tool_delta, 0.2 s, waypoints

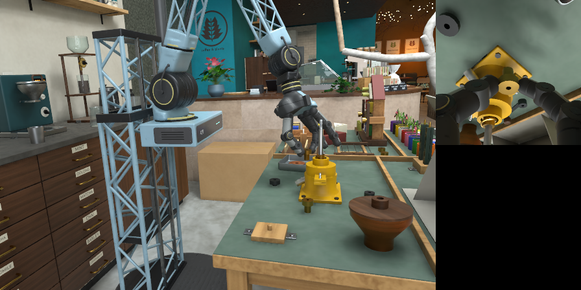R 258 236 973, 17 95 -26, 90 -4 43, 21, tips 0 -23 175, 30 98 175, 0 21 177, -30 97 176. Camera 349, -1 21 98, 100 6 0

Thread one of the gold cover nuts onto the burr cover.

R475509495494500484486t500518493i500498500m500473488r500499500
